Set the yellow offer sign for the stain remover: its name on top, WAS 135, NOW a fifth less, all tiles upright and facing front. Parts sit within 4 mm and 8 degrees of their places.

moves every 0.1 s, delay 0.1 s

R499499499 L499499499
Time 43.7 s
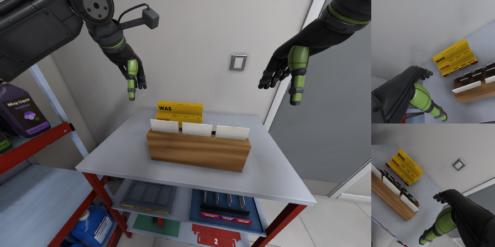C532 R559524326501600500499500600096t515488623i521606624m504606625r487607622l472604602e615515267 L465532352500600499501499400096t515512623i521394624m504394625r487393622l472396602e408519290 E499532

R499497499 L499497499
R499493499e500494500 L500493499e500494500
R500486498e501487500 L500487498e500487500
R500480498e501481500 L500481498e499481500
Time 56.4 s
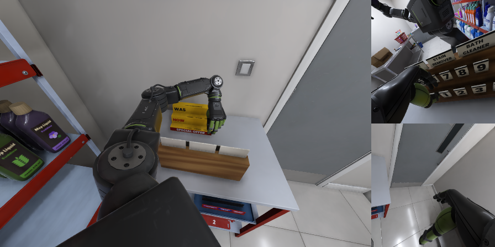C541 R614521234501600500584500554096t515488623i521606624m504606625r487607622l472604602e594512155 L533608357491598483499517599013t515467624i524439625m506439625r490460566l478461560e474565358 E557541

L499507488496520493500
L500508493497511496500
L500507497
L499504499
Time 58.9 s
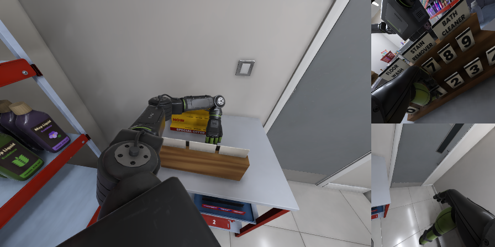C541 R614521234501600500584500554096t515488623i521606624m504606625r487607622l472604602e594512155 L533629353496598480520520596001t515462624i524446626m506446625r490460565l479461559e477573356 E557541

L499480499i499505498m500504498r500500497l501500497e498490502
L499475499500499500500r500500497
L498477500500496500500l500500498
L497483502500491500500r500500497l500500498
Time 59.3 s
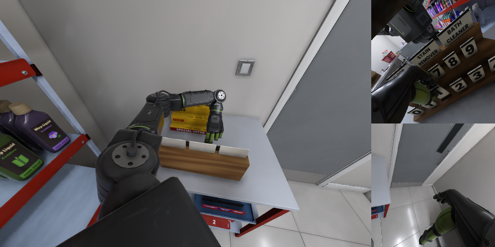C541 R614520234501600500584500554096t515488623i521606624m504606625r487607622l472604602e594512155 L533619354496598480517520596000t515461624i524447625m506446625r491460561l479461555e475569357 E557541

L496490505500482500500
L493496508500474500500r500500497l500499498
L490499512500465500500
L488499516501457500500
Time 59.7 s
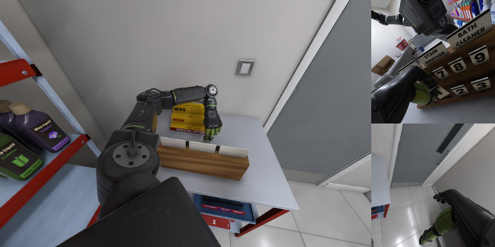C542 R614520234500600500584500554096t515488623i521606624m504606625r487607622l472604602e594512155 L531617357502598480488520597000t515461624i524447625m506446625r491460559l479460553e467568357 E557541

L486499520501453500500r499499499l500499498
L484498522501451500500
L484498523501450500500
L484498524501450500500r500499499l500499499
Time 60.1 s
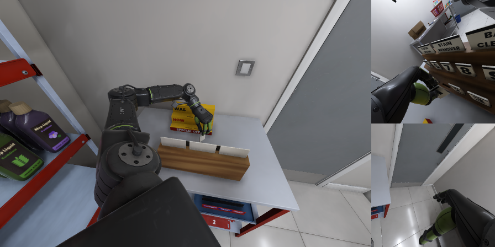C542 R614520234501600500584500554096t515488623i521606624m504606625r487607622l472604602e594512155 L525617368514598488421518559000t515461624i524447625m506446625r490459557l478459551e440559349 E557541

L484499525501450501500
L484499524501451501500e468478477
L487499520500459500500r500498499
L490498516500468500500
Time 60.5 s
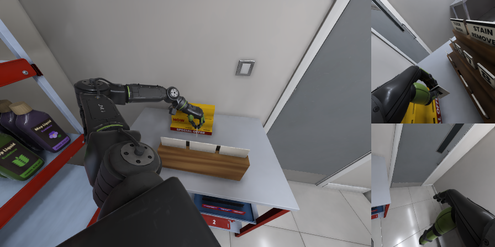C541 R614520235501600500584500554096t515488623i521606624m504606625r487607622l472604602e594512155 L519617379516599500401516494000t515461624i524447625m506446625r490458556l478458551e427549341 E557541

L491500514500471501500
L493498513501474501500
L494498509501478500500e503479498
L495498507500481500500e506479500
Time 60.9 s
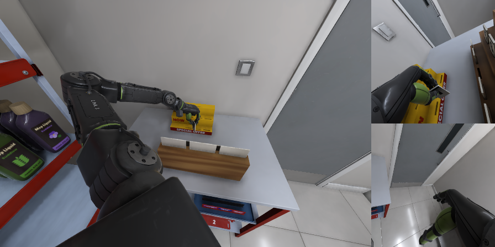C541 R614521234501600500584500554096t515488623i521606624m504606625r487607622l472604602e594512155 L515617385514599506411515458000t515461624i524447625m506446625r490457556l478458550e426542338 E557541

L496498507499482500500e506486501
L496499508500482500500
L494499508500481500500
L493499510500475500500
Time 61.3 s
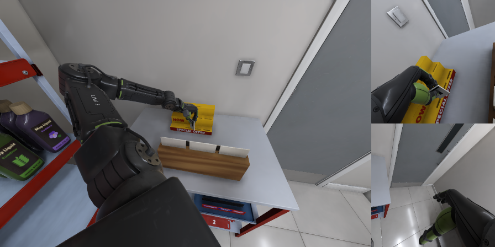C541 R614521234500600500584500554096t515488623i521606624m504606625r487607622l472604602e594512155 L513617389512599509425514436000t515461624i524447625m506446625r490457556l478458550e427539338 E557541

L492499514499467501500
L493498514500464500500
L493498512500466500500
L495498509500473500500
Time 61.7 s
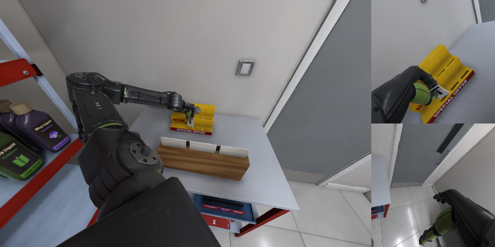C541 R614520234501600500584500554096t515488623i521606624m504606625r487607622l472604602e594512155 L510617395506599512464514408000t515461624i524447625m506446625r490457556l478458550e429546341 E557541

L497499505500482501500t502492498
L498501501500490501500
L499501500500496500500
L499500499
